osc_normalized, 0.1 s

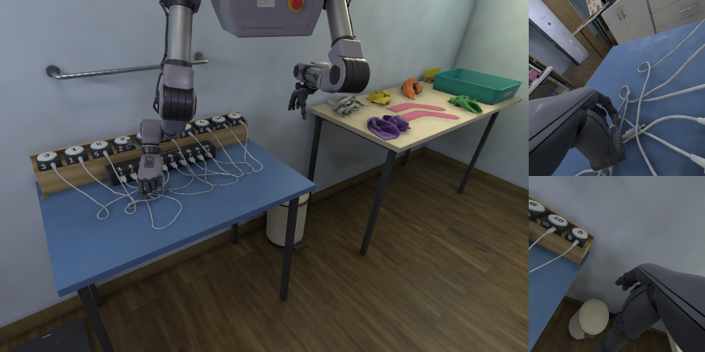R 190 -251 205, 0 0 -100, 100 0 0, 96, tips 15 -12 123, 26 105 124, 5 106 125, -16 106 122, -40 102 103. L 60 403 23, 7 -4 -100, 94 -35 8, 4, tips 15 -32 108, 22 -60 109, 5 -43 74, -11 -40 66, -27 -38 60. Base. Camera -948 399 695, 77 -34 -54, -38 -92 4

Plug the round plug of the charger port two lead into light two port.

[0.000, 0.000, 0.000, 0.000, 0.000, 0.000, -1.00, 0.000, 0.000, 0.000, 0.000, 0.000, 0.000, 0.000, 0.000, 0.000, 0.000, 0.000, 0.000, 0.000, 0.000, 0.000, 0.001, 0.002, -0.030, -0.010, -0.015, 0.015, 0.96, 0.000, 0.025, 0.012, -0.001, -0.018, 0.015, 0.000, -0.006, 0.013, 0.000, 0.000, 0.013, 0.000, 0.000, 0.006, 0.000, 0.000, 0.000]
